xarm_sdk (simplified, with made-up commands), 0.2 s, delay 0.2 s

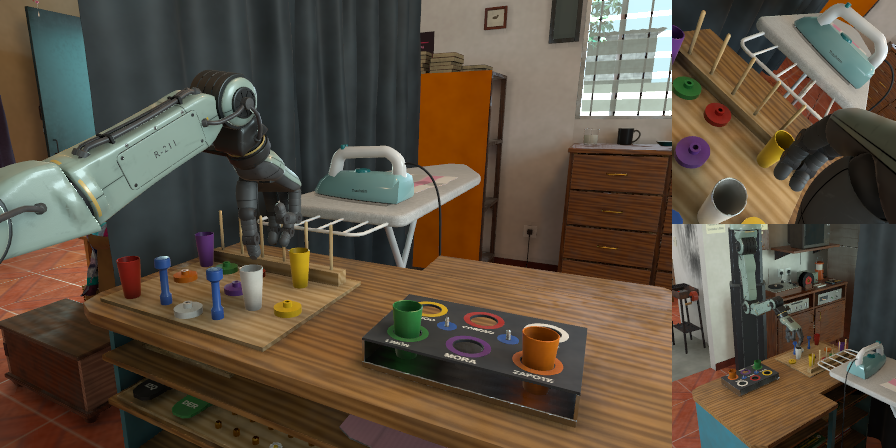R 476 249 138, 0 -1 -100, 74 67 -1, 60, tips 20 17 149, 31 96 150, 8 96 149, -13 48 80. Base. Camera 251 -484 349, 42 87 -23, 90 -44 -1
arm.set_servo_cartesian([476.3, 248.5, 138.0, -179.6, 0.7, 132.1])
arm.set_gripper_position(442)
arm.move_thumb(19.9, 16.7, 148.7)
arm.move_index(31.1, 95.6, 149.6)
arm.move_middle(8.4, 95.9, 149.5)
arm.move_ring(-13.2, 48.1, 79.5)
base.move(0.0, 0.0, 0.0)

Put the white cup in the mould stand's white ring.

arm.set_servo_cartesian([457.3, 283.3, 117.4, -179.9, 0.2, 136.7])
arm.set_gripper_position(443)
arm.move_thumb(19.9, 16.8, 148.8)
arm.move_index(31.1, 95.7, 149.6)
arm.move_ring(-13.2, 48.1, 79.6)
